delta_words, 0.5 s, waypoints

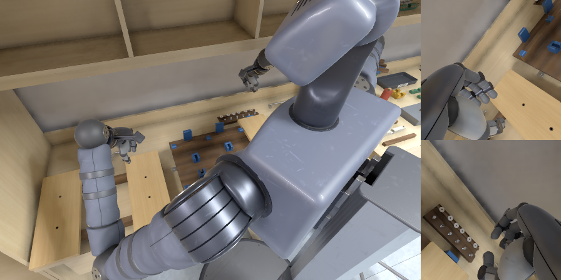R 178 612 902, 17 98 8, -49 2 87, 11, tips 17 29 107, 17 65 108, 6 43 74, -10 40 66, -22 39 60. L -257 593 501, 0 100 0, -4 0 -100, 31, tips 15 -24 125, 21 -70 125, 4 -70 125, -12 -70 122, -27 -72 109. Base. Camera 1624, 0 72 69, 100 -1 0

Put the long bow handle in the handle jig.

R right 108 down 101 away 112 tipaway 2 cw 5 tipright 4 open 1t500500500i500500500m500500500r500500500l500500500 L right 0 close 1t500500500m500500500r500500500l500500500 B500500500
